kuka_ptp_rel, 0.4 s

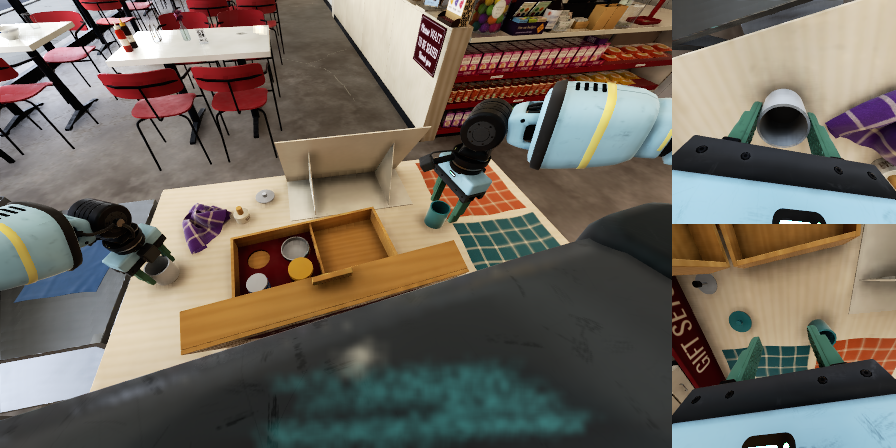R joints 121 68 -123 109 93 -74 -53, 410 -390 185, -1 1 -100, 100 1 -1, 63. L joints 93 39 -112 70 -88 62 -92, 537 328 43, 1 1 -100, 83 -56 0, 60. Torso joints 503. Base. Head -17 52. Camera 106 -22 621, 59 -18 -78, -30 -96 0

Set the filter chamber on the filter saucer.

L: PTP_REL {A1 3.53, A2 1.55, A3 0.67, A4 4.14, A5 0.04, A6 3.32, A7 2.07}
L: GRIP(49.8)
